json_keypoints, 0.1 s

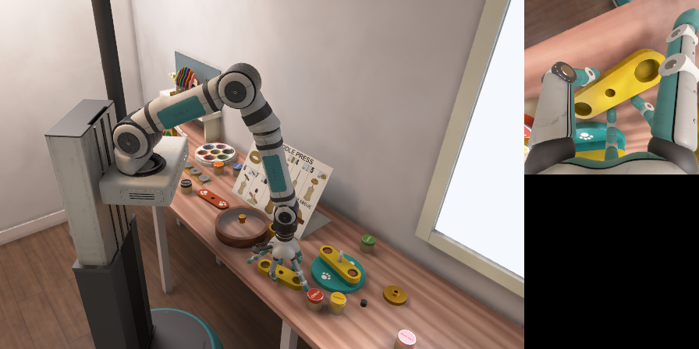R 512 -77 26, 0 0 -100, 53 85 0, 69, tips 0 -43 146, 108 -35 133, 25 34 147, -25 34 147, -113 -37 129. Base. Camera 427 -1064 1004, 0 85 -52, 100 2 4
{"arm": {"points": [512.1, -77.3, 146.2, 488.6, -115.1, 26.2, 535.6, -39.7, 26.1], "thumb": [0.0, -42.6, 146.3], "index": [108.3, -35.0, 133.3], "middle": [25.0, 33.9, 146.8], "ring": [-25.2, 34.4, 146.6], "little": [-112.8, -36.8, 129.1]}, "base": [0.0, 0.0, 0.000]}

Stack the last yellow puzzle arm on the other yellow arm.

{"arm": {"points": [511.5, -76.9, 140.3, 488.1, -114.8, 20.4, 535.1, -39.4, 20.3], "thumb": [0.0, -42.5, 146.3], "index": [112.1, -36.2, 129.6], "middle": [24.8, 33.8, 146.8], "ring": [-25.4, 34.4, 146.6], "little": [-113.3, -36.3, 129.5]}, "base": [-0.2, 0.2, 0.000]}
